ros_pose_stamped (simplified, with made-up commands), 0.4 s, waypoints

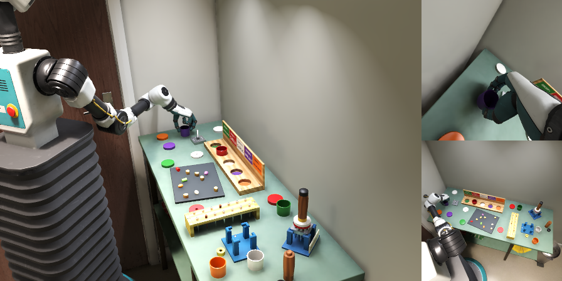R 619 -234 40, 0 0 -100, 70 -72 0, 40, tips 15 18 124, 24 73 125, 6 73 125, -10 41 57, -22 41 51. Base. Camera -916 -1120 873, 80 39 -46, 41 -91 -6
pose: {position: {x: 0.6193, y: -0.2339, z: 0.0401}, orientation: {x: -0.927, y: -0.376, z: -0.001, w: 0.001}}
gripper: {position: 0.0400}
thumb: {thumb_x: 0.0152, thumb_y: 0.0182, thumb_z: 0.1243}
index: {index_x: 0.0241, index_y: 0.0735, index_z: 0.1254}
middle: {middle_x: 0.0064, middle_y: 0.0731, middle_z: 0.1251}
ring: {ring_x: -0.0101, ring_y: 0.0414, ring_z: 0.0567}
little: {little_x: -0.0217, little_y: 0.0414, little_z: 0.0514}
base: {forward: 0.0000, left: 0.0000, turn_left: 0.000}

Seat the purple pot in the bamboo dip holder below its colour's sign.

pose: {position: {x: 0.5772, y: -0.2594, z: 0.0877}, orientation: {x: -0.950, y: -0.314, z: 0.000, w: -0.001}}
gripper: {position: 0.0253}
thumb: {thumb_x: 0.0163, thumb_y: 0.0362, thumb_z: 0.1211}
index: {index_x: 0.0230, index_y: 0.0646, index_z: 0.1240}
middle: {middle_x: 0.0062, middle_y: 0.0644, middle_z: 0.1223}
ring: {ring_x: -0.0103, ring_y: 0.0435, ring_z: 0.0556}
little: {little_x: -0.0215, little_y: 0.0418, little_z: 0.0505}
base: {forward: 0.0001, left: 0.0000, turn_left: 0.000}
